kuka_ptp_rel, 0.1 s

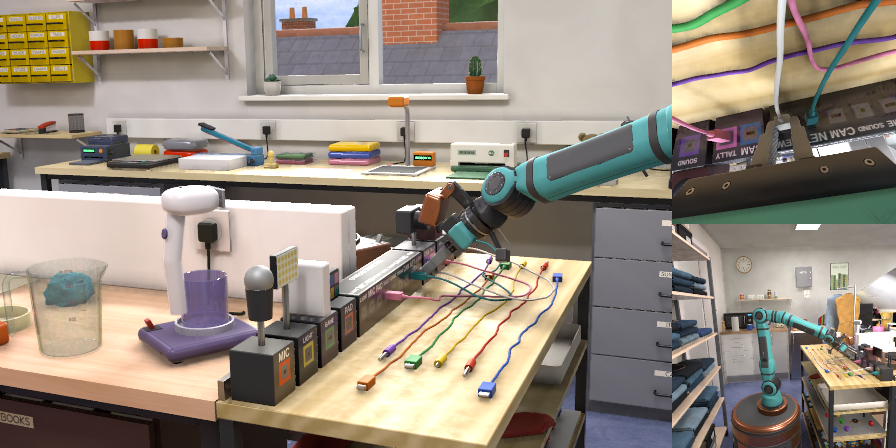R joints 0 -9 121 31 29 -42, 682 55 52, 66 25 -71, -35 94 0, 19. Base. Camera -344 1385 471, 68 -70 -19, -72 -69 -3

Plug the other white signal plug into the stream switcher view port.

PTP_REL {A1 -0.02, A2 0.10, A3 -0.07, A4 -0.02, A5 -0.01, A6 0.02}
GRIP(0.4)
